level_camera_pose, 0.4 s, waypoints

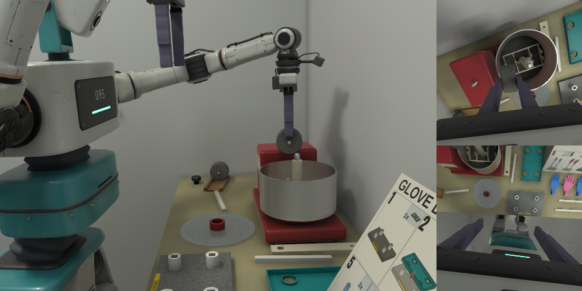R -98 -4 859, 0 100 0, -9 0 -100, 128. L 196 209 1100, 0 100 0, -18 0 -98, 35. Base. Camera 1281, -1 22 98, 100 5 0
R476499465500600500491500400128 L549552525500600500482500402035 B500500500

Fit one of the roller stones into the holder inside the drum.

R475499465 L551570522500600500500500400000
